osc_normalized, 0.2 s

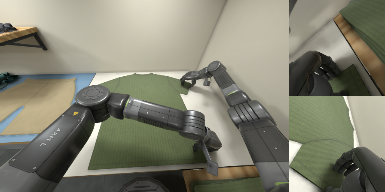R 724 -360 18, 25 -9 -96, 53 84 6, 36, tips 15 21 125, 21 72 125, 4 72 125, -12 73 122, -28 75 109. L 283 -264 17, 0 -1 -100, -1 100 -1, 36, tips 15 -22 124, 21 -72 125, 4 -72 125, -12 -73 122, -27 -75 109. Base. Head -3 35. Camera 161 -8 472, 71 -4 -70, -5 -100 1

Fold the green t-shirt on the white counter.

[0.006, -0.002, -0.014, 0.000, 0.000, 0.000, 0.25, 0.000, 0.000, 0.000, 0.000, 0.000, 0.000, 0.000, 0.000, 0.000, 0.000, 0.000, 0.000, 0.000, 0.000, 0.000, -0.002, 0.000, -0.017, 0.000, 0.000, 0.000, 0.25, 0.000, 0.000, 0.000, 0.000, 0.000, 0.000, 0.000, 0.000, 0.000, 0.000, 0.000, 0.000, 0.000, 0.000, 0.000, 0.000, 0.000, 0.000, 0.000, 0.000]
